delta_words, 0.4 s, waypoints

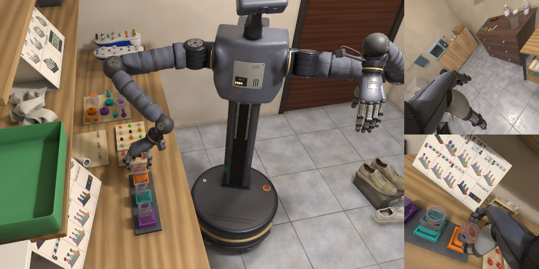R -247 1074 969, -6 99 -11, -99 -8 -15, 55, tips 13 11 124, 24 81 125, 7 82 126, -10 41 59, -22 41 54. L 498 713 866, 0 100 0, 15 0 99, 96, tips 15 12 123, 21 -106 124, 4 -106 125, -13 -107 122, -28 -104 102. Base. Camera 1184, 1 68 74, 100 -1 0

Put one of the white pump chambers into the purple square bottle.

R up 7 close 1t501500501i500500500m500501500r500500505l500499504 L right 0 B500500500
